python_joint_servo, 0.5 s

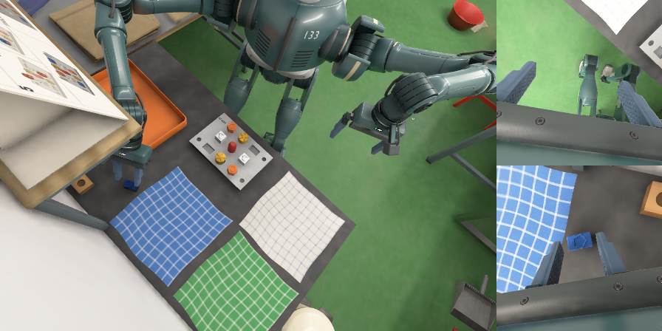R joints 104 46 -113 84 -98 53 40, 630 -277 61, 50 3 -86, 6 -100 0, 45. L joints 150 58 -123 114 -56 97 -131, 356 270 237, 0 0 -100, 0 -100 0, 110. Torso joints 255. Base. Camera 769 12 800, -39 2 -92, -33 93 16
right.servo_j([1.816, 0.798, -1.976, 1.474, -1.717, 0.933, 0.706])
right.gripper.move(0.045)
left.servo_j([2.611, 1.013, -2.149, 1.991, -0.979, 1.691, -2.284])
left.gripper.move(0.110)
torso.move(0.255)
base.move(0.000, 0.000, 0.000)

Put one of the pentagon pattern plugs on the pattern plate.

right.servo_j([1.776, 0.783, -1.981, 1.450, -1.738, 0.899, 0.715])
